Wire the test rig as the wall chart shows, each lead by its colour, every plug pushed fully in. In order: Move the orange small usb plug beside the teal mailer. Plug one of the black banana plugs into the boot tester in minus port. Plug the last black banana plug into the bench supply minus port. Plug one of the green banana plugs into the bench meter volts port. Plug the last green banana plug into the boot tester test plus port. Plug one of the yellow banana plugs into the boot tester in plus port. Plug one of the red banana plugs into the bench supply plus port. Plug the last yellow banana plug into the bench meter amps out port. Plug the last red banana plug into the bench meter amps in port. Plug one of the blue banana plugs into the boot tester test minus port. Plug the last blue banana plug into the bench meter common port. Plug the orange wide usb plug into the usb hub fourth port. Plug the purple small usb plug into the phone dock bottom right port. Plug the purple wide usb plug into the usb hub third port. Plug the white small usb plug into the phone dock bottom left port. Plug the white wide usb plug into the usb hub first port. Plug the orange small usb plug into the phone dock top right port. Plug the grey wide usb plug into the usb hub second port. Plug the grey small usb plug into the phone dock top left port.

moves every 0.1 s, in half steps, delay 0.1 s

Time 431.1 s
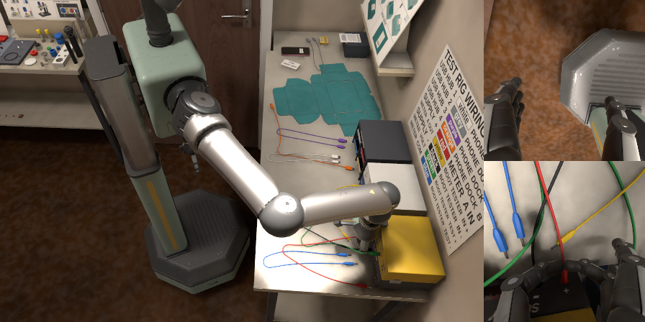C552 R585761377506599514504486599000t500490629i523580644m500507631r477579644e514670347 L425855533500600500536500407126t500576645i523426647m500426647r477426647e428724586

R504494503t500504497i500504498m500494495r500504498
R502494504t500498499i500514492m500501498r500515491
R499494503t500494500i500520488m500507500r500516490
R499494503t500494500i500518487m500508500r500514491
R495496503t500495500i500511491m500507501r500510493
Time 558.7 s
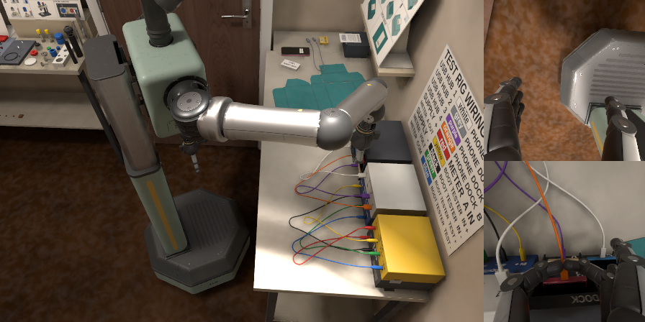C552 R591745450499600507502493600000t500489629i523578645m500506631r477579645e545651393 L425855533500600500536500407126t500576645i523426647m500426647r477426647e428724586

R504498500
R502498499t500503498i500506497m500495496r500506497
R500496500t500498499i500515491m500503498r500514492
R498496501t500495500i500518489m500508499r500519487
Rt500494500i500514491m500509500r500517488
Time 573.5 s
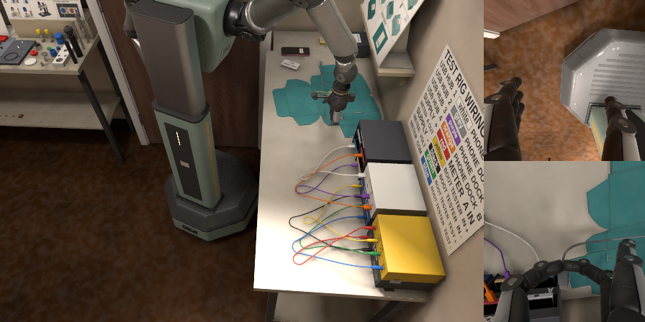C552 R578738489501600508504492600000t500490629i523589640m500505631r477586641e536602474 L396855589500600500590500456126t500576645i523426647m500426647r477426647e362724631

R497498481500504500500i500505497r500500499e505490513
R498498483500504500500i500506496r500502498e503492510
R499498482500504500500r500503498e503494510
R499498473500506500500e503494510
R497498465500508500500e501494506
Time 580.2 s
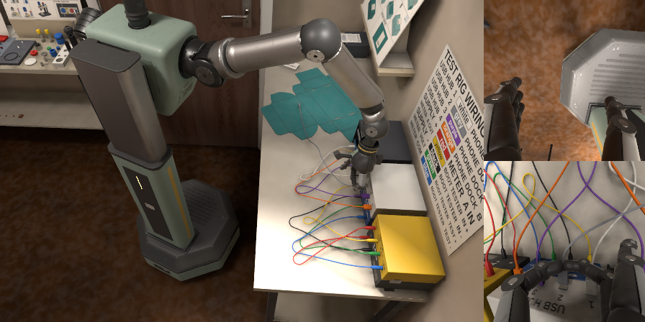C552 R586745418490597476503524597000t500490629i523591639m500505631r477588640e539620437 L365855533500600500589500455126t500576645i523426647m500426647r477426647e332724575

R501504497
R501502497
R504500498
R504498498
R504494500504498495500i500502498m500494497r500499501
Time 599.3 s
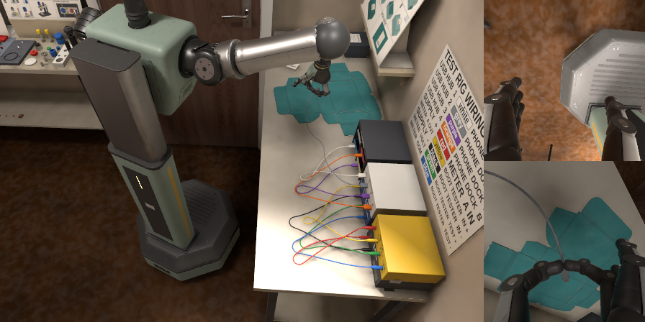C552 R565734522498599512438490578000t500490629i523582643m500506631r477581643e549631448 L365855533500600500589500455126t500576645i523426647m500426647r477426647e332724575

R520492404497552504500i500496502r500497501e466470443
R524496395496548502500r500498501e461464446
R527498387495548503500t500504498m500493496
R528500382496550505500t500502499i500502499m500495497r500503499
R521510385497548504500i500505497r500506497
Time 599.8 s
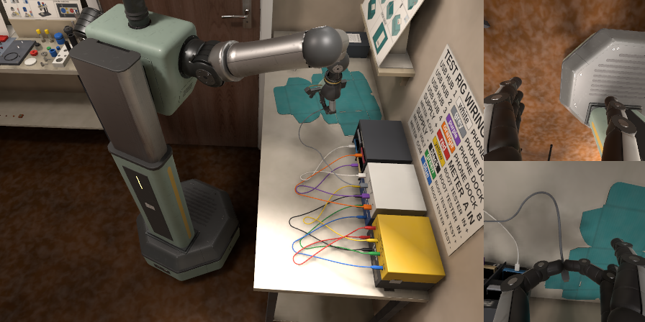C552 R573734493500600509482491598000t500490629i523579645m500506631r477579645e538622432 L365855533500600500589500455126t500576645i523426647m500426647r477426647e332724575

R515520403496542502500i500507497r500506496
R517530427496534502500i500506497r500506497
R525534450498524501500
R539532472
R546526488i500502499r500501499
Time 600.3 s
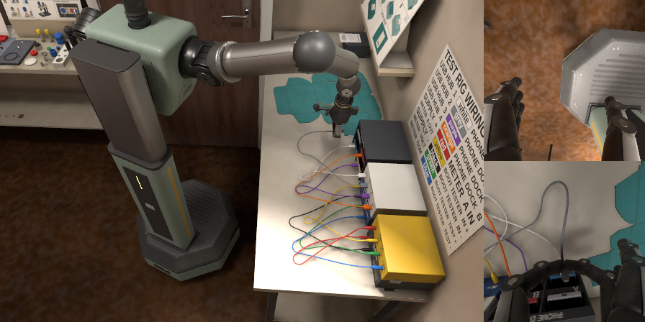C552 R580742475501600508510492599000t500490629i523586641m500506631r477587641e536623428 L365855533500600500589500455126t500576645i523426647m500426647r477426647e332724575

R543520495
R535514497
R517506498
hold
hold
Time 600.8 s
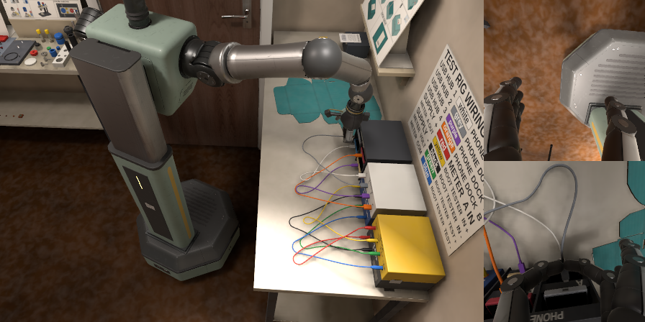C552 R588746474500600508509492599000t500490629i523588640m500506631r477588640e540628430 L365855533500600500589500455126t500576645i523426647m500426647r477426647e332724575

hold
hold
hold
R504494498
R510492497
R511492496
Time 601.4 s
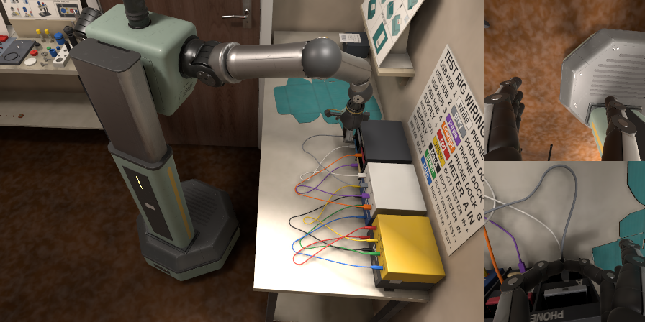C552 R589745474501600508509492599000t500490629i523588640m500506631r477588640e540628430 L365855533500600500589500455126t500576645i523426647m500426647r477426647e332724575

R509492495
hold
R499496498
hold
hold
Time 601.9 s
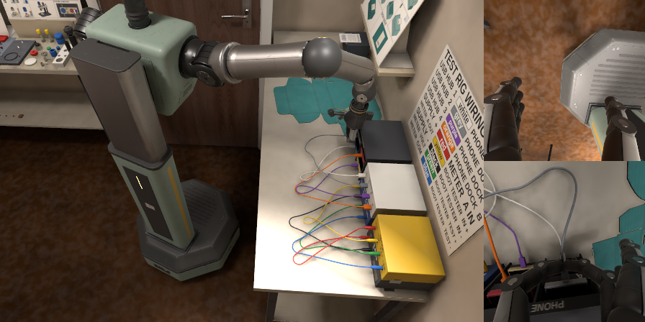C552 R591744474501600508509492599000t500490629i523588640m500506631r477588640e541628431 L365855533500600500589500455126t500576645i523426647m500426647r477426647e332724575

hold
hold
hold
hold
hold
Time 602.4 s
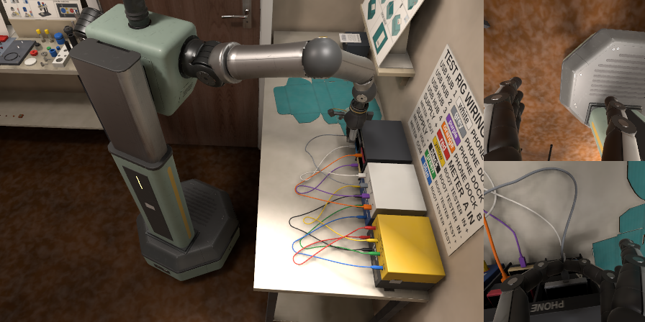C552 R591744474501600508509492599000t500490629i523588640m500506631r477588640e541628431 L365855533500600500589500455126t500576645i523426647m500426647r477426647e332724575

hold
hold
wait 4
R501498497
R504500498
R504500498
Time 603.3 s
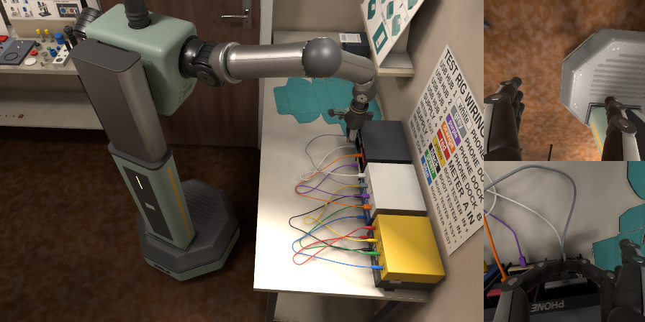C552 R591744473501600508509492599000t500490629i523588640m500506631r477588640e541629431 L365855533500600500589500455126t500576645i523426647m500426647r477426647e332724575

R504500500t500503498i500499500
R504500500502494499500t500504498i500497501m500494496r500498502
R506498499502488499500i500495503m500493496r500495503
R509498500499490498500t500505497i500495503m500492495r500494503
R513496499499492498500i500495503m500491495r500496502
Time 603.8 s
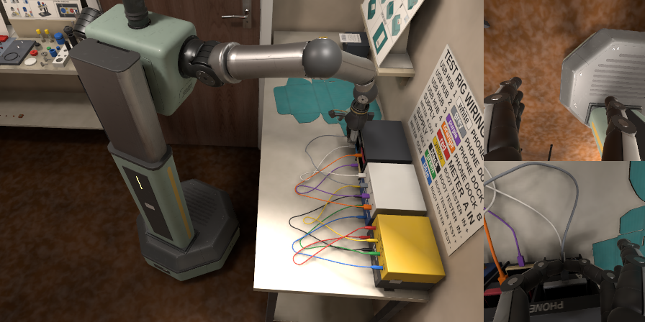C552 R592745473500600508504492600000t500490629i523584642m500506631r477585642e541629431 L365855533500600500589500455126t500576645i523426647m500426647r477426647e332724575

R518496499i500495502r500496502
R523496501i500496502r500496502
Rm500491494
R516498500
hold
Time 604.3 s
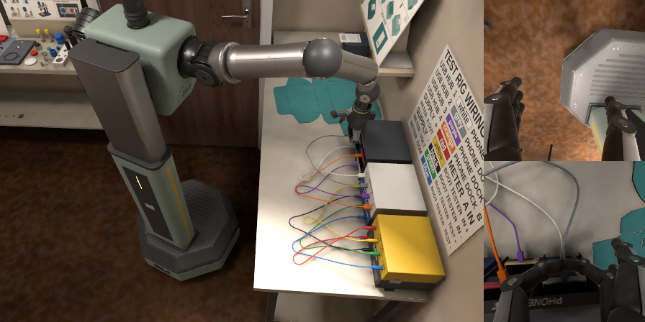C552 R593744473500600508502492600000t500489629i523579645m500505631r477579645e542630432 L365855533500600500589500455126t500576645i523426647m500426647r477426647e332724575

hold
R512498500
R507498501r500499500
R503498501t500503498i500506497m500495496r500505497
R501498502t500498499i500514492m500503498r500515491
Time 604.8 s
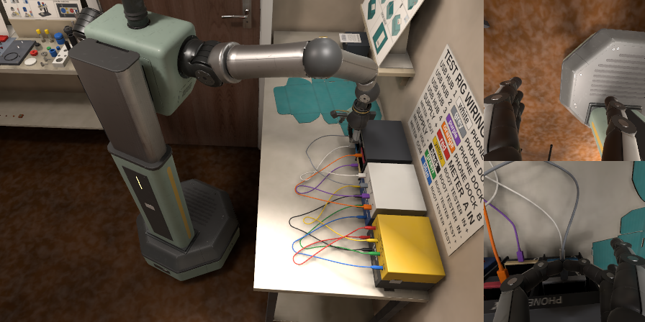C552 R593744473500600508502492600000t500489629i523578645m500505631r477578645e542629432 L365855533500600500589500455126t500576645i523426647m500426647r477426647e332724575

R500498500t500495500i500518489m500509499r500517490
R498498501t500494500i500516489m500509500r500514491
Rt500494500i500512491r500510493
R495496498i500507494r500508494
R490484499
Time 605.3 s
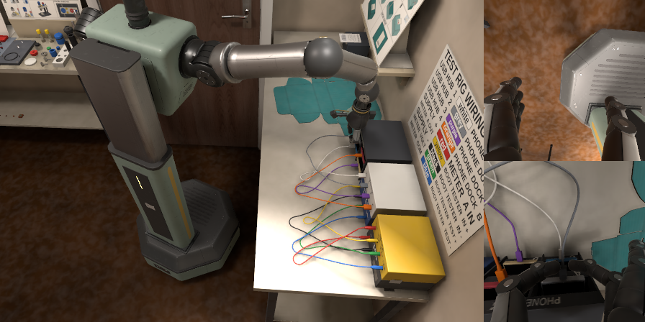C552 R593744474501600508501492600013t500483629i523600631m500514631r477599632e541629432 L365855533500600500589500455126t500576645i523426647m500426647r477426647e332724575

R482470501t500500501
R462464502t500501501
R444464501t500501500
R429462496500502500500
R417460491499502498500
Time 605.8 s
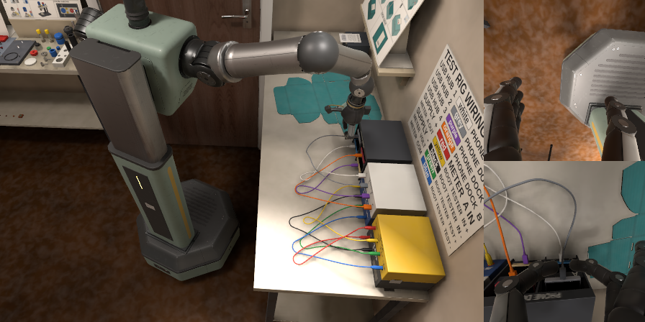C552 R584737474501600508502492600014t500483629i523602629m500515631r477603629e534620427 L365855533500600500589500455126t500576645i523426647m500426647r477426647e332724575

R414458488496502497500
R414458488496504497500
R415458490499504498500
R415460490499504498500e437470468
R418462488497504499500e442494457
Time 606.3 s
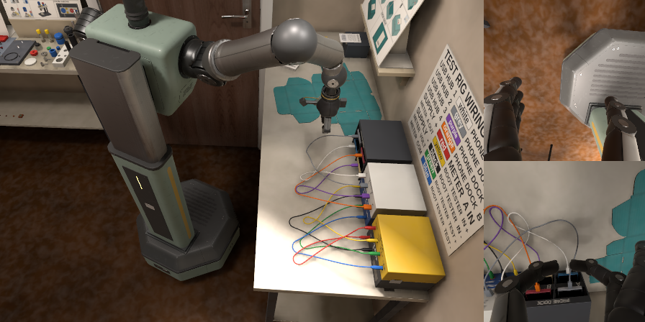C552 R561726471504600506505494600014t500483629i523602629m500515631r477603629e517608419 L365855533500600500589500455126t500576645i523426647m500426647r477426647e332724575

R426464490497502499500e449514448
R443472492497502499500e463524454
R463482495e480524468
R482492496e493514483
hold
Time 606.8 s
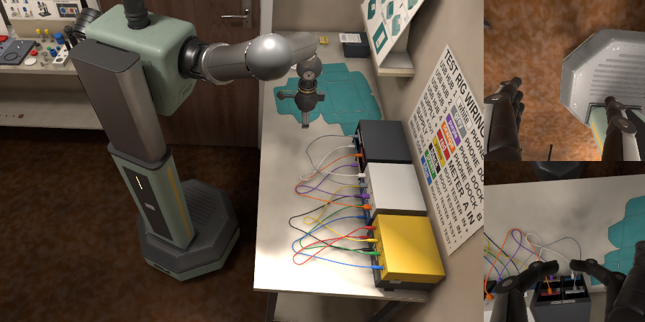C552 R545719469506600504507496600014t500483629i523602629m500515631r477603629e508613409 L365855533500600500589500455126t500576645i523426647m500426647r477426647e332724575

hold
hold
hold
hold
hold
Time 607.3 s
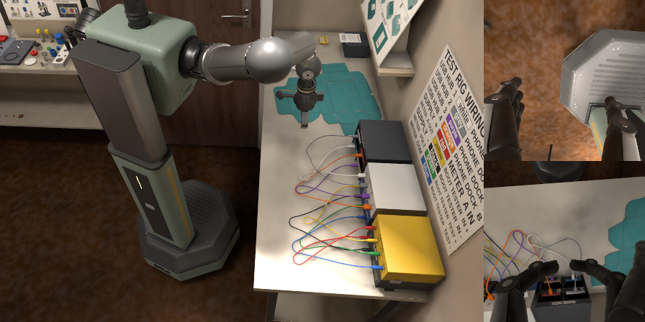C552 R545719468505600503507496600014t500483629i523602629m500515631r477603629e508613409 L365855533500600500589500455126t500576645i523426647m500426647r477426647e332724575

hold
hold
hold
hold
hold
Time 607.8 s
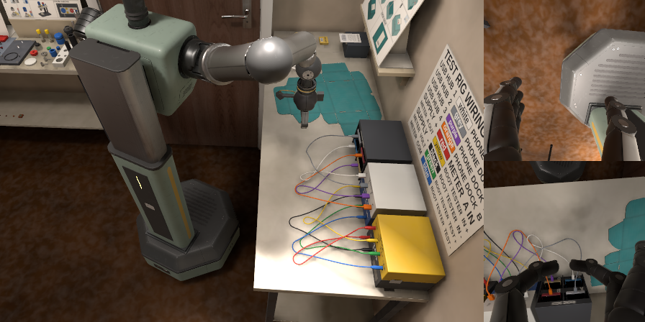C552 R545719468505600503507496600014t500483629i523602629m500515631r477603629e508613409 L365855533500600500589500455126t500576645i523426647m500426647r477426647e332724575

done
